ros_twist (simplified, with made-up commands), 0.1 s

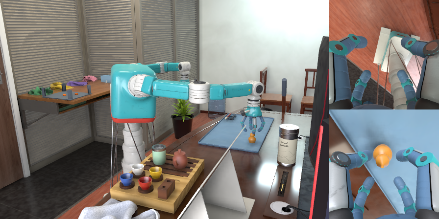R 570 -465 71, 0 1 -100, 29 96 1, 51, tips 0 -32 123, 32 0 123, 0 32 123, -32 0 123. L 403 223 108, 0 1 -100, 86 -51 0, 68, tips 0 41 123, 41 0 123, 0 -41 123, -41 0 123. Base. Camera -110 -1718 564, 18 95 -26, 98 -19 -3

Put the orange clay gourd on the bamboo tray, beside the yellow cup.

right_twist: {linear: {x: -0.001, y: -0.005, z: -0.107}, angular: {x: 0.00, y: 0.00, z: 0.00}}
right_gripper: {position: 0.051}
right_thumb: {thumb_x: 0.000, thumb_y: 0.000, thumb_z: 0.000}
right_index: {index_x: 0.000, index_y: 0.000, index_z: 0.000}
right_middle: {middle_x: 0.000, middle_y: 0.000, middle_z: 0.000}
right_ring: {ring_x: 0.000, ring_y: 0.000, ring_z: 0.000}
left_twist: {linear: {x: 0.000, y: 0.000, z: 0.000}, angular: {x: 0.00, y: 0.00, z: 0.00}}
left_gripper: {position: 0.068}
left_thumb: {thumb_x: 0.000, thumb_y: 0.000, thumb_z: 0.000}
left_index: {index_x: 0.000, index_y: 0.000, index_z: 0.000}
left_middle: {middle_x: 0.000, middle_y: 0.000, middle_z: 0.000}
left_ring: {ring_x: 0.000, ring_y: 0.000, ring_z: 0.000}
cmd_vel: {linear: {x: 0.000, y: 0.000}, angular: {z: 0.00}}
